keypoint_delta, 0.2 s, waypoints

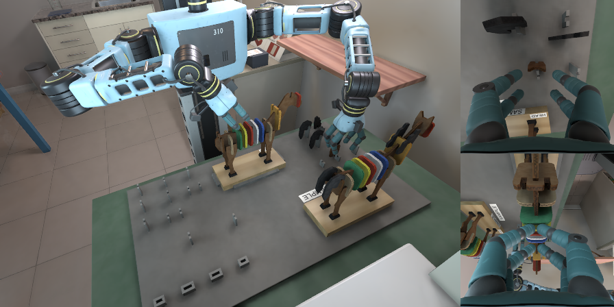R 1 394 560, 48 85 21, -40 0 91, 1, tips 18 -10 128, 19 7 127, -19 8 128, -19 -10 128. L 330 540 592, 0 100 2, 97 -1 24, 45, tips 18 31 131, 19 -30 131, -19 -31 131, -19 30 131. Base. Camera 1419, -5 68 73, 100 7 0

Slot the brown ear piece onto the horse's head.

R501504499497499506501499497t500519488i500471477m500469475r500532475 L500503499504500502495500500t500500500i500500500m500500500r500500500 B500500500
